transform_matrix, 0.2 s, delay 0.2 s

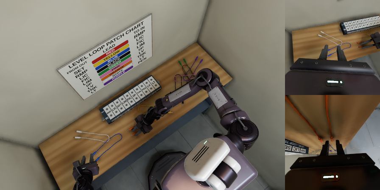R 428 87 28, 2 69 -72, -100 4 0, 22. L 415 366 239, 67 -24 -71, -34 -94 0, 29. Base. Camera 140 148 1319, 34 -17 -93, -57 -82 -5
right matrix: -0.033 -0.999 0.025 0.428 -0.720 0.041 0.693 0.087 -0.693 0.005 -0.721 0.028; gripper: 0.022
left matrix: 0.666 -0.336 0.666 0.415 -0.239 -0.942 -0.236 0.366 0.707 -0.003 -0.707 0.239; gripper: 0.029
base: 0.000 0.000 0.000

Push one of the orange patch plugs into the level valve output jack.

right matrix: -0.032 -0.999 0.027 0.428 -0.720 0.041 0.693 0.086 -0.693 0.003 -0.721 0.013
left matrix: 0.665 -0.336 0.667 0.415 -0.240 -0.942 -0.236 0.366 0.707 -0.003 -0.707 0.239
